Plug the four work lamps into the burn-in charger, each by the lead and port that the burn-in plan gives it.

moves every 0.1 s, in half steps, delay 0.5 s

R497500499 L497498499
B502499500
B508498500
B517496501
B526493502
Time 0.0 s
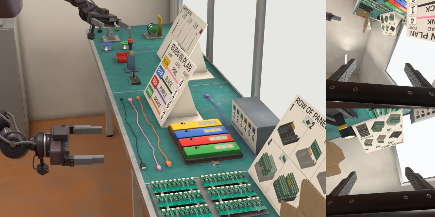C524 R455663564599507514487482597110e333609589 L449643773557507418579523557110e344595804

R509502499 B533491502
B539489502
B545488502
B550487503
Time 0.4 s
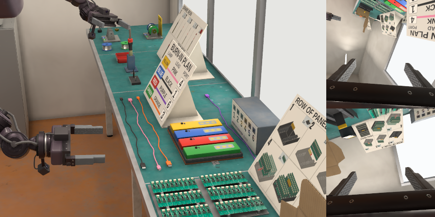C524 R456663564599507514487482597110e335609589 L450643773557507418579523557110e345595804

B553486503
B554485503
B556485503
B556485503
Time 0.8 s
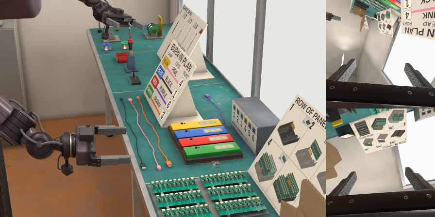C524 R474663563599507515487482597110e350609587 L467643772558507419578523558110e359595802

B554486503
B551487503
B547487503
B542488502
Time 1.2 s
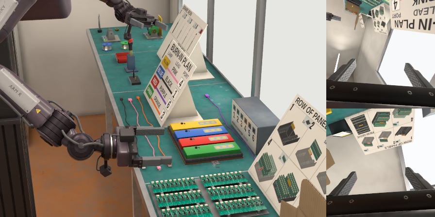C524 R500663561598507516486482597110e375609584 L491643770559507419578523559110e382595800

B536490502
B529492502
B521494501
B513497500
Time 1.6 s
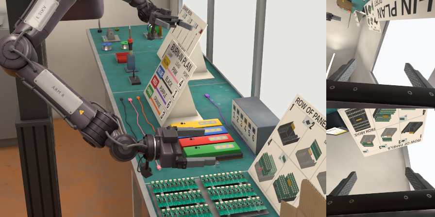C524 R526663560598507517485482597110e400609582 L515643769559507420577523559110e405595798

hold
hold
hold
hold
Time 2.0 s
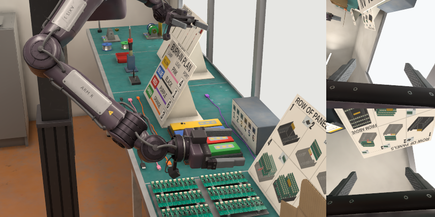C524 R542663559598507517484482597110e418609580 L530643768560507420577523560110e421595796

hold
hold
hold
hold
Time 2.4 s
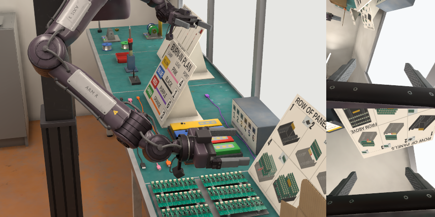C524 R543663559598507517484482597110e421609580 L531643768560507420577523560110e425595796

hold
hold
R498500504504492502500 L502502503492494514500
R499500510509484504500 L509506506484486531500
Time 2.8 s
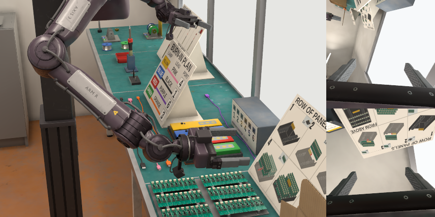C524 R544663559598507517484482597110e422609580 L532643768560507420577523560110e425595796

R498500513514478503500 L511510507474480546500
R496498517515472505460 L513514510467476558500
R495500522516466507460 L516516514463472562500
R496500528514462508460 L514518515461470566460
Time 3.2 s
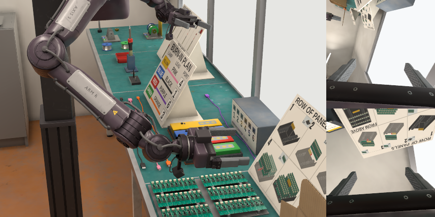C524 R544663559598507518483481597110e422609580 L531643768560507421576525560110e425595796

R498500532510460508460 L514520515459468567460
R498504534507458507460 L514522515458466566460e500532474
R497504537502458508460 L514522515457464564500
R497504537500460507463 L511522514456462562460
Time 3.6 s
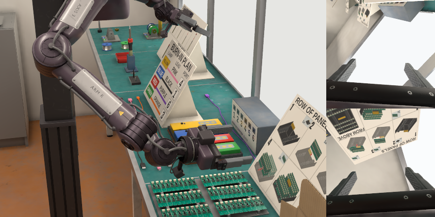C524 R544663562594508534469472591110e426606573 L534646770567515427554557562110e422600792

R497506542497458507500 L509522515455458560460
R498508543493458507500 L509524515457456559460
R498510543489460505500 L508526514458456558464
R498512546487460501500 L508526514457456557500
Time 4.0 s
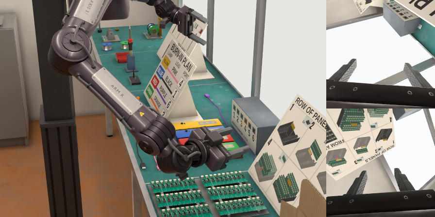C524 R543664570576509565443462573054e438600561 L538651774573532439494591541100e421606787

R499512545486462499500 L507524515461456552500
R499512540484466501500 L504522514467458549500
R498514539484470501500 L502522511471460544500
R498514539483472499500 L502522511473460540500
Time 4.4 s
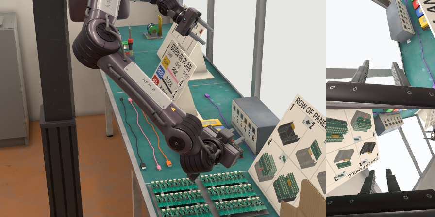C524 R543666579551515584425461553024e456593554 L541656777572548449445583500042e423611783

R499514540482472497500 L501520509474458537500
R501518544479472496500 L502522511475456539500
R503520547476472496500 L500526512474452542500e540510492
R508522551472470493500 L501526513473448545500e544510492
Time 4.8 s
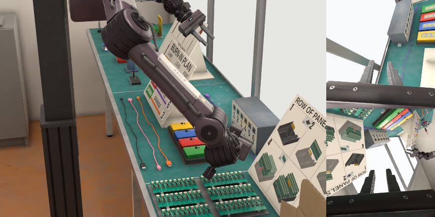C524 R544669589527525593413465534024e473587552 L543662780566562457425550458028e428614782

R511526556469470491500 L501530513476440545500e544506494
R514530562466470490500e546508526 L501532513479436546500e537494508
R515530563465472489500 L498532513481434545500e544490511
R518530564465474489500 L498530515484432543500e546488509
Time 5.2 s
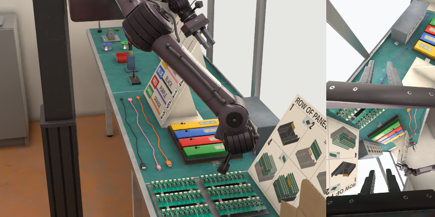C524 R545673598508539592406471520024e485583553 L544667782558573464434516427028e434616781

R522532562464478487500 L498532515489428540500e546494502
R524532563463480485500 L496534517494426536500
R523530561464482487500 L497534514496426535500
R528530560464486487500 L497534514501426532500
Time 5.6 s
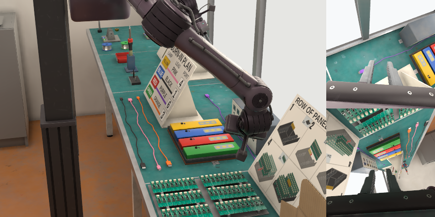C524 R549679610491560580402481504024e495582558 L545675785544586474475484405028e442617780

R528532560464488487500 L498534515508424525500
R528530560466490486500 L496534517514424519500e534518463
R527530559466492486500 L493534516518424517500
R528528558467492488500 L493534516522424512500
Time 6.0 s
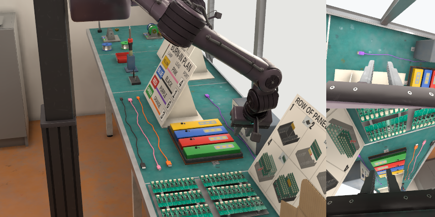C524 R554687624486580558401490491024e504584564 L544682788528595487535478409028e451616780

R530528557466494490500 L496534517526426505500
R529526555468496489500 L496532517531430500500
R525520548472498489500 L495530515531438497500
R518514536479498492500 L494524513527448495500
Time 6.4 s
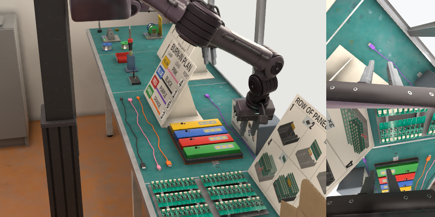C524 R561694638490594533401496484024e514588576 L544691792511599505582494443028e460619774

R511510526485498495500 L495516510522462494500
R507506515491498496500 L496508505514478496500
R500502504 L498500501506490499500
R497498499499500498500 L498498497502498499500
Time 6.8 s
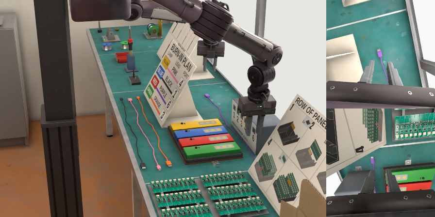C524 R568701650497600509402499480024e524592596 L544698796497596528600504495028e462621768

hold
R499498498
hold
hold
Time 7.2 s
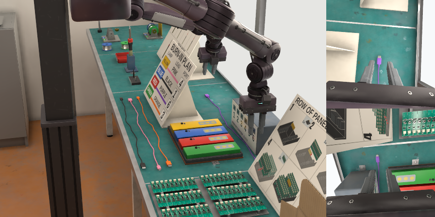C524 R571703656500600498402500479024e527593610 L543702798491592539598500521028e464621768

hold
R496498498
R495498496 L496496498
R495498496
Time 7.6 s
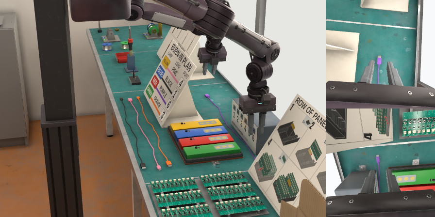C524 R571703656501600498402500479024e527593611 L543702798492591540598500521028e464621768

L496496498
hold
hold
hold
Le520486509
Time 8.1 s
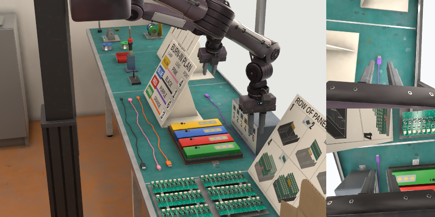C524 R571703656501600498402500479024e527593610 L543702798492591540598500521028e464621768

Le528476518
Le530474519
L498498497e531474516
Le533474515
Le534472514
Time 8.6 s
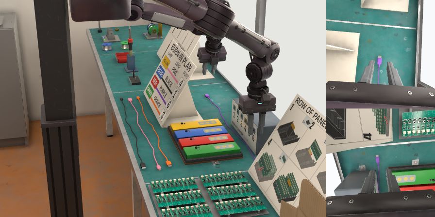C524 R570703656501600498402500479024e527593610 L543702798492591540598500521028e464621768

Le535470511
Le534470510
hold
hold
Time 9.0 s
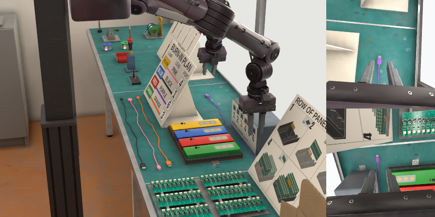C524 R570703656501600498402500479024e527593610 L543702797492591540598500521028e469616772

hold
R496500498 L496500498
R496512498e501516509 L496512498e509512495
R499530498e501532509 L498530497e509528495
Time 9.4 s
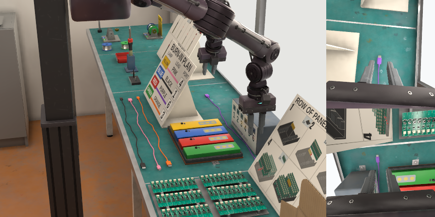C524 R570703656501600498402500479024e527593610 L543702797492591540598500521028e474610776

R499540498e501542509 L499540498e510538494
R499540498e501542509 L500538500e509540495
R497532499e500538504 L499530498e505538497
R496516498e502524503 L496516498e505524497
hold
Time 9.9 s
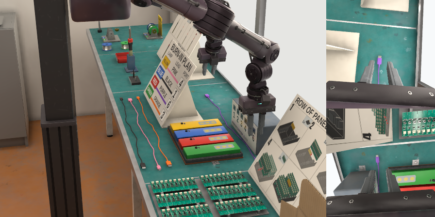C524 R570703656501600498402500479024e527594610 L543702798492591540598500521028e475611776

hold
hold
hold
R500502500 L499502498
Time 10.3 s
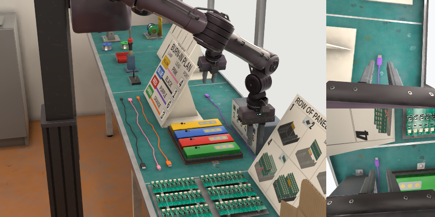C524 R570713656500600498402500479024e527603610 L543712797492591540598500521028e475620776

R504518500 L499518498503500501500
R508534498 L497534499506500501500e511514477
R511544498503502501500 L497544499508500502500e509520469
R509548499 L494548499508500502500e517514466
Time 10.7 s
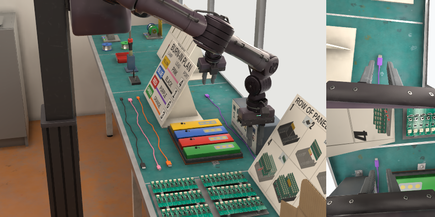C524 R570713655501600498402500479024e527604610 L543713797492591540598500521028e475621776

R503540498 L496540500507502500500
R498528497 L498526501
R497522499 L496520498502500499500
R496518498 L496516498
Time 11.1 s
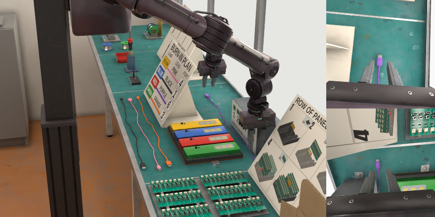C524 R572718656500600498402500479024e527606614 L543717798491591541598500521028e476622774

R496508498 L498508497
hold
hold
R496502498500500500476 L497502499500500500472
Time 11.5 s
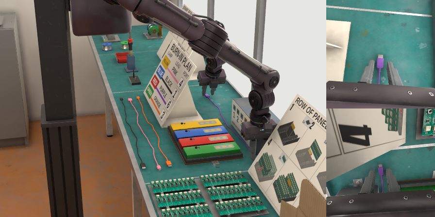C524 R573727656500600499402500480024e524611623 L543726798490589545598500520028e478624768

hold
hold
hold
hold
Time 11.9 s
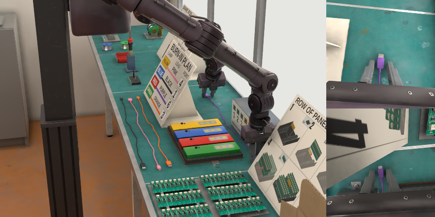C524 R573729656500600500402500480024e523613627 L543728798490588546598500521028e480624766

hold
hold
hold
R494492499 L501486483500508500500
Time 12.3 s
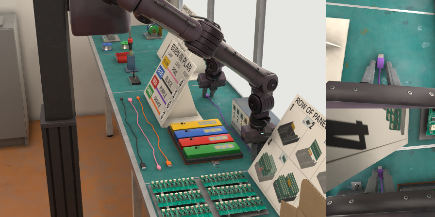C524 R573729656500600500402500480011e523613627 L543728798490588546598500521017e480624766

R493480497 L507468465500518500500
R495464496 L511446449500524500500e462508523
R492456495 L513434433500530500500
R487450494 L517432421500534500500
R485446495 L524438413500536500500e487510494
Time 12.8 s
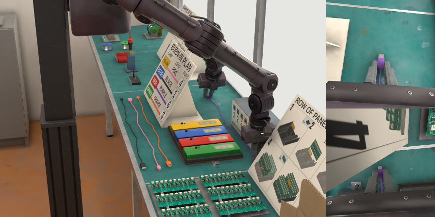C524 R573729656500600500402500479011e523613627 L543728798490588546598500521015e480624766

R477450493502500499500 L527446411501536502500
R467454492 L529452405500536500500
R458460488504500500500 L530454404500538500500
R450466488504500500500 L528454403502538499500
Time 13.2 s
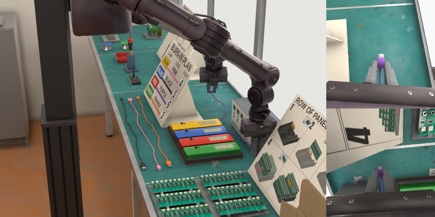C524 R573723656500600499402500480011e526609618 L546719787499588547600500502015e472626772

R448472487504500500500 L526452404502536499500
R446474489506500499500 L525456403500536500500e533500473
R445478487506500499500 L523462404500536500500e535496474
R444482485506500499500 L520466403500536500500e532496471
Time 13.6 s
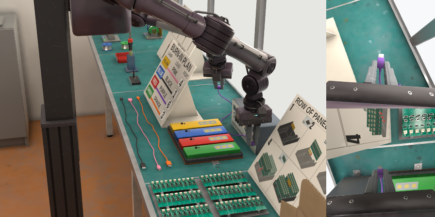C524 R567711654501600501402502480011e527604605 L553705765514588545596500471015e469628770

R444488485508500498500 L512476401500538500500e528496473
R443492483508500498500 L507484400500538500500e530492477
R443498483508500498500 L498494398500536500500e530490477
R443502483510500496500 L494500395500536500500e530490477
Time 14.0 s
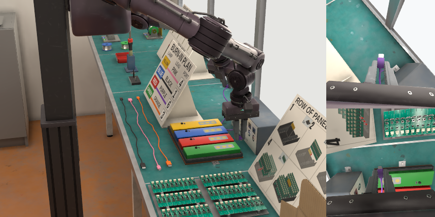C524 R555705651503600505402504480011e523601591 L559695743527588540583500445015e473629766

R445506482510500496500 L487512395498536501500e531488478
R445506482510500496500 L483518396497536499500e532486476
R445508482511500495500 L480520395499536498500e533486473
R445508482512500497500 L481522397500536500500e534486463
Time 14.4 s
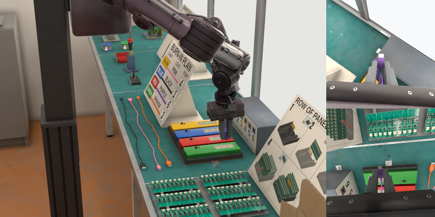C524 R545703648505599510402506480011e517599580 L561691723536588532567500426015e479628760

R448508485510500496500 L487532402500530500500e533486451
R452506487508500498500 L496544409498524501500e532488441
R459506487508500498500 L508548429e524490436
R466506490508500498500 L517544452499504498500
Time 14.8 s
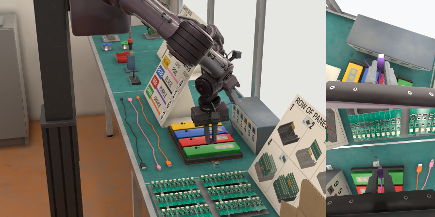C524 R533704644507598517402510481011e509598570 L559693700543588521544500410015e486626754

R474502495 L523530476
R479502496502500499500 L526514496
R488500500502500499500 L517504504
hold
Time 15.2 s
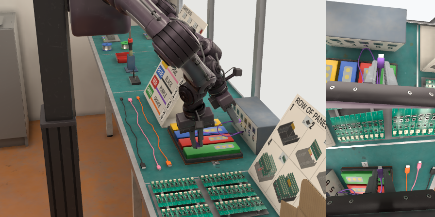C524 R520706640510596525403514482011e501596562 L557703675547588510521501402015e493623743

hold
hold
hold
hold
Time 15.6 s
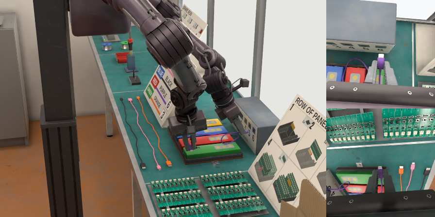C524 R515707639511595528403516482011e497595559 L563708670547587510520500402015e495622733

L497500502
R498500504 L496500505
hold
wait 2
L508498505
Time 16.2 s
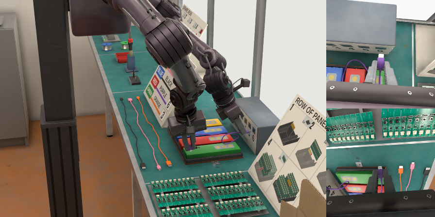C524 R515707639511595528403516483011e496594559 L563708670547587510520500402015e495622733

L516498507
L516498507
L512498504
L509498504
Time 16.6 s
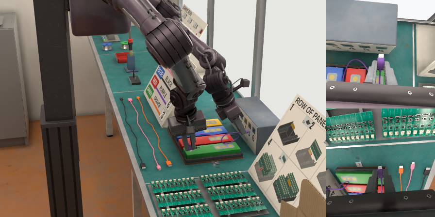C524 R515707639511595528403516483011e496595559 L563709671547588510520500402015e495622733

L509498504
L513498506500500500500
L516498507
L519498507
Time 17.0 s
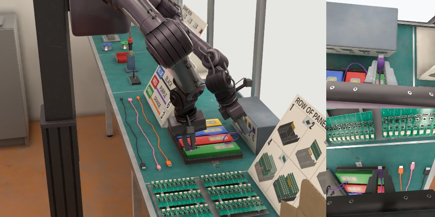C524 R515707639511595528403516483011e496595559 L566709672547588510520500402015e496621732

L523500507
L521500508
L513498506
L508500505
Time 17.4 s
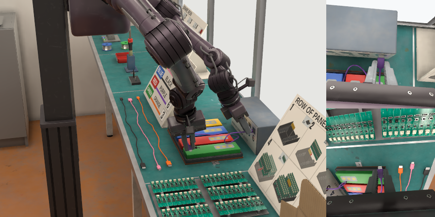C524 R515707639511595528403516483011e496595559 L567709672546588510519500402015e497621731

L502500503
L499500503
L497498502
hold
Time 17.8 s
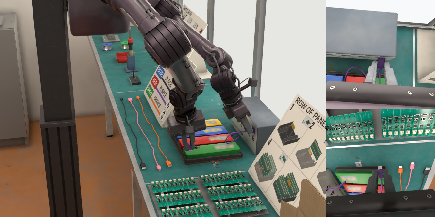C524 R515707639511595528403516483011e497595559 L568709672546588510519501402015e497620730

hold
L497498502500500500513
hold
hold
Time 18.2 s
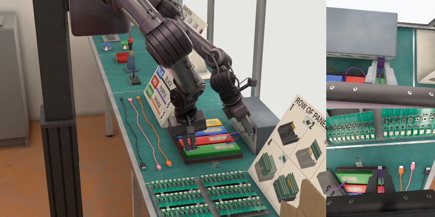C524 R516707639511595528403516483011e497595559 L568709672547588510520500402015e497621731

hold
hold
hold
L498496501
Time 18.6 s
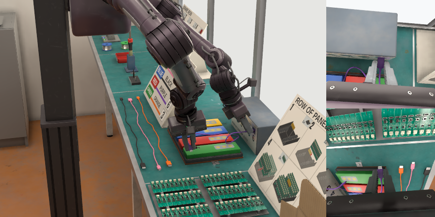C524 R515707639511595528403516483011e497595559 L568709672547588510520500402015e497621731

L496480500
L489460502e505494516
L480444503e504496526
L474432507e496502531
R498498501 L460434520500498500500
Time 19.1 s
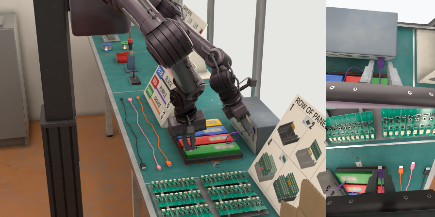C524 R515707639511595528403516483011e496595559 L568709672547588510520500402028e497621731

L445444536499494503500
L435462551499494503500
L434476557501494502500
L437484555501494502500
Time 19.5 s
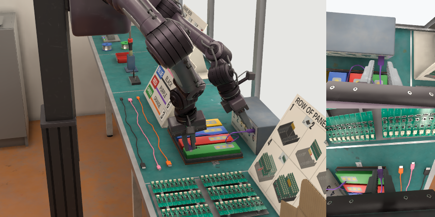C524 R515707639511595528403516483011e496595559 L566701672547588510520500402028e497620735

L443486549499494503500
L456490539e461520517
L467494527501496502500
L482496513
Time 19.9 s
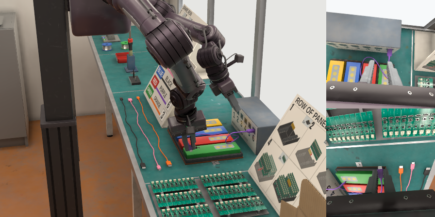C524 R515707639511595528403516483011e496595559 L555689679546588510522500402028e490626746

hold
hold
hold
hold
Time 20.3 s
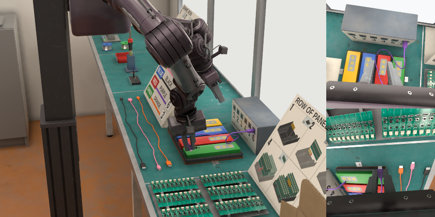C524 R515707639511595528403516483011e496595559 L544686690544589511526500403028e478632754

R500498500 B499501499
R504498500 B498503498
R508498498500498500500 L497498502 B497504497
R511498498 B495506496
